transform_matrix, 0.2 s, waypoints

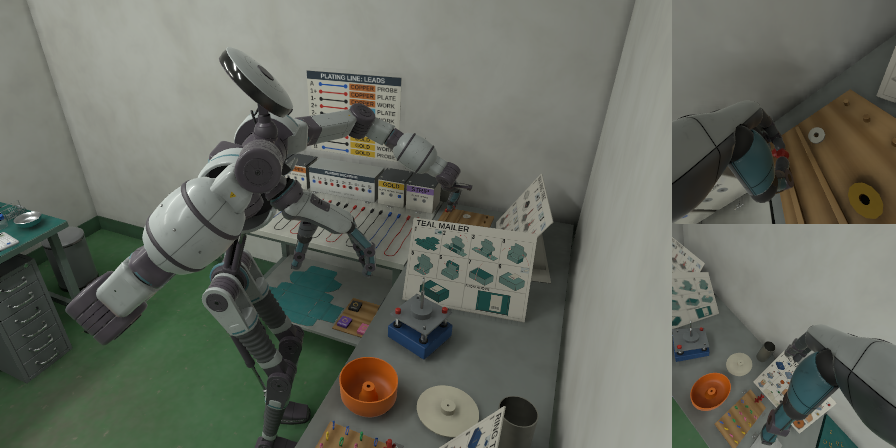R 348 -579 574, 1 0 -100, 100 0 1, 119, tips 21 -14 152, 30 130 154, 6 130 155. L 753 634 48, -7 2 -100, -34 -94 0, 3, tips 24 -41 133, 27 -74 135, 9 -56 79. Base. Camera 460 -1360 1127, -11 86 -51, 99 11 -3
right matrix: -0.001 1.000 0.006 0.348 1.000 0.001 0.003 -0.579 0.003 0.006 -1.000 0.574; gripper: 0.119; thumb: 0.021 -0.014 0.152; index: 0.030 0.130 0.154; middle: 0.006 0.130 0.155
left matrix: 0.938 -0.341 -0.066 0.753 -0.340 -0.940 0.022 0.634 -0.070 0.002 -0.998 0.048; gripper: 0.003; thumb: 0.024 -0.041 0.133; index: 0.027 -0.074 0.135; middle: 0.009 -0.056 0.079
base: 0.000 0.000 0.000

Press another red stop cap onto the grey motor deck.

left matrix: 0.938 -0.339 -0.069 0.753 -0.338 -0.941 0.021 0.634 -0.072 0.004 -0.997 0.097; gripper: 0.000; thumb: 0.025 -0.050 0.129; index: 0.029 -0.065 0.131
